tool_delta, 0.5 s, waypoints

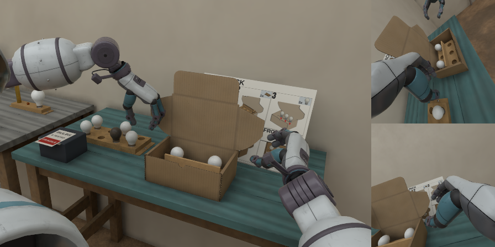R 229 389 782, -39 42 82, 68 -46 56, 60, tips 21 18 153, 30 98 155, 6 98 154. L -128 405 991, -5 97 23, -99 -7 8, 42, tips 21 -27 153, 34 -89 155, 9 -89 155. Base. Camera 561, 1 38 92, 100 -3 0

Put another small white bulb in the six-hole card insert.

R500500500500499500499t500500500i500500500m500500500 L427560542523505485499t500500500i500501500 B501500500
